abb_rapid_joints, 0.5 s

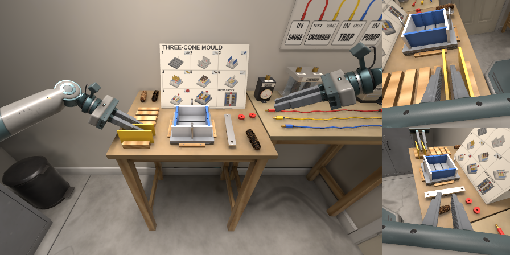R joints 79 73 -63 110 -60 58 -32, 591 -284 175, 34 74 -57, 91 -42 0, 24. L joints 75 56 -74 94 -52 64 -64, 622 196 44, 0 -81 -59, -100 0 0, 21. Torso joints 585. Base. Head 0 40. Camera 140 0 460, 76 0 -65, 0 -100 0
T_ROB_R: MoveAbsJ [79.2,73.4,-62.8,110.4,-59.8,58.5,-32.5], vmax, fine, tool0;
T_ROB_R: g_MoveTo 23.6;
T_ROB_L: MoveAbsJ [74.8,56.1,-73.9,93.9,-51.8,63.9,-63.6], vmax, fine, tool0;
T_ROB_L: g_MoveTo 20.6;
Set_torso [584.9];
Set_base [0.0,0.0,0.0];
Set_head [0.1,40.1];

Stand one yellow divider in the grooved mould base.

T_ROB_L: MoveAbsJ [75.9,56.1,-73.6,94.0,-51.6,64.7,-62.6], vmax, fine, tool0;
T_ROB_L: g_MoveTo 0.0;
Set_base [0.1,0.2,0.0];
Set_head [0.0,40.1];
